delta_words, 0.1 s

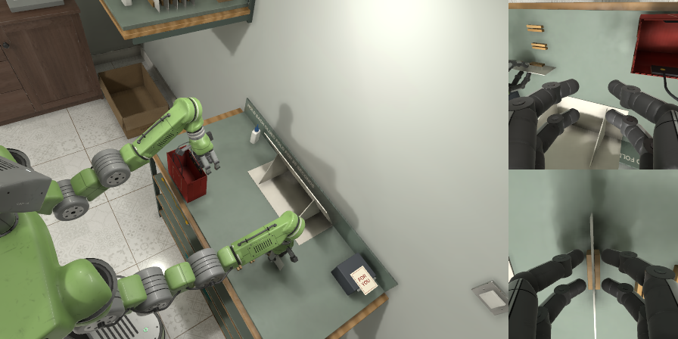R 272 1227 477, 0 100 0, -85 0 -53, 17, tips 19 -17 147, 18 16 147, -18 17 147, -18 -16 147. L -15 1017 717, 32 93 -18, -50 33 81, 30, tips 19 23 146, 18 -23 147, -18 -23 147, -18 23 147. Base. Camera 2108, 12 81 57, 99 -15 0

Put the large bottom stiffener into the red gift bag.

R left 1 down 1 tipaway 0 open 1t500500500i500500500m500500500r500500500 L right 0 tipaway 0 open 1t500500500i500500500m500500500r500500500 B500500500
